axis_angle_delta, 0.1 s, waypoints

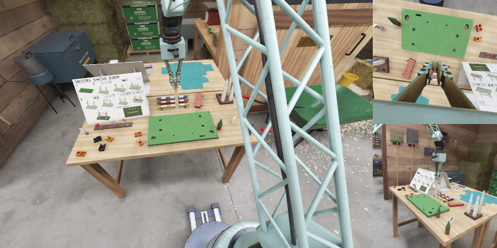R 812 307 266, 0 -1 -100, -17 98 -1, 13. Base. Camera 58 213 754, 66 2 -75, 4 -100 0

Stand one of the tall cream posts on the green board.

position: -2.0 3.0 -0.2; rotation: 0.73 0.39 -0.56 0.8; gripper: 0.7
base: 0.0 0.0 0.0
